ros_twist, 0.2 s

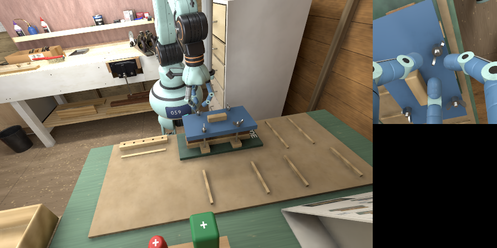R 355 71 178, 0 1 -100, -67 75 1, 27, tips 0 -24 146, 18 10 145, -18 10 145. Base. Camera 918 -15 522, -79 4 -61, 14 98 -11

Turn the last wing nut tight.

twist: {linear: {x: -0.012, y: -0.002, z: -0.044}, angular: {x: -0.02, y: -0.03, z: 0.47}}
gripper: {position: 0.033}
thumb: {thumb_x: 0.000, thumb_y: 0.000, thumb_z: 0.000}
index: {index_x: 0.000, index_y: 0.000, index_z: 0.000}
middle: {middle_x: 0.000, middle_y: 0.000, middle_z: 0.000}
cmd_vel: {linear: {x: 0.000, y: 0.000}, angular: {z: 0.00}}
